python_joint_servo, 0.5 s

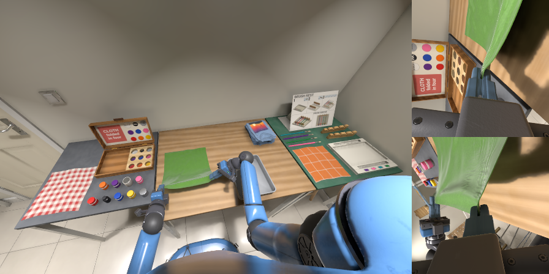R joints 11 5 98 52 -106 14, 458 -115 114, 0 77 -64, -20 -63 -75, 2. L joints -16 -28 121 -23 -36 -63, 447 166 112, 86 0 -50, -50 0 -86, 2. Torso joints 720. Base. Camera 108 -14 845, 67 -12 -74, -18 -98 0
right.servo_j([0.186, 0.080, 1.705, 0.905, -1.849, 0.250])
right.gripper.move(0.002)
left.servo_j([-0.275, -0.489, 2.109, -0.407, -0.634, -1.093])
left.gripper.move(0.002)
torso.move(0.720)
base.move(0.000, 0.000, 0.000)

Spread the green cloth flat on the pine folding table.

right.servo_j([0.201, -0.016, 1.731, 0.887, -1.833, 0.131])
right.gripper.move(0.000)
left.servo_j([-0.348, -0.581, 2.068, -0.595, -0.552, -0.866])
left.gripper.move(0.000)
